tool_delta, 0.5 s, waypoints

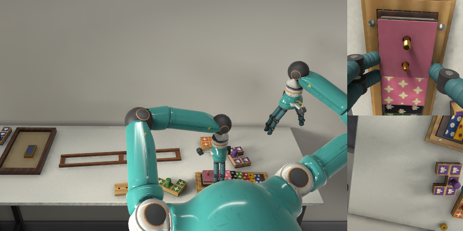R 443 850 1182, -1 100 0, -94 -1 -35, 126, tips 0 -75 146, 12 74 147, -12 74 147. L 188 1014 1086, 2 100 -1, -1 1 100, 52, tips 0 35 146, 12 -34 146, -12 -34 147. Base. Camera 1063, 1 57 82, 100 -2 0

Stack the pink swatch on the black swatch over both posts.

R500500500 L509500465500501500515t500509500i500492500m500491500 B500500500
